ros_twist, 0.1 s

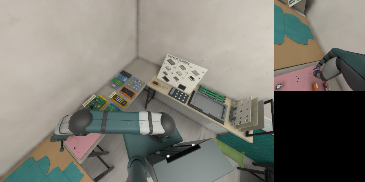R 255 676 871, 1 4 -100, 30 95 4, 3, tips 15 35 124, 16 60 125, 7 45 63. Base. Camera 6 151 1684, 51 -18 -84, -32 -95 0

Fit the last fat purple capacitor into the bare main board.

twist: {linear: {x: -0.128, y: -0.089, z: 0.031}, angular: {x: 0.01, y: -0.01, z: 0.13}}
gripper: {position: 0.000}
thumb: {thumb_x: 0.000, thumb_y: 0.000, thumb_z: 0.000}
index: {index_x: 0.000, index_y: 0.000, index_z: 0.000}
middle: {middle_x: 0.000, middle_y: 0.000, middle_z: 0.000}
cmd_vel: {linear: {x: 0.000, y: 0.000}, angular: {z: 0.00}}
